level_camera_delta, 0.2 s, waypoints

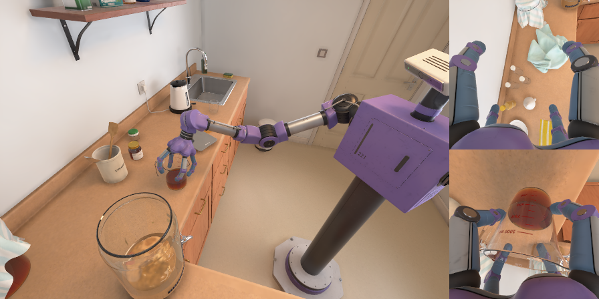R -210 727 695, -33 87 -38, 48 -19 -86, 102, tips 0 -65 178, 81 1 179, 1 57 178, -55 0 177. L 634 255 -146, -64 75 -14, -46 -23 86, 195, tips 0 110 179, 110 0 179, 0 -110 179, -110 0 179. Camera 1750, 3 64 77, 100 -5 0

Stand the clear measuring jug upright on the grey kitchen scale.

R496455484500500500485t500534490i447499489m500453480r544501481 L501500500
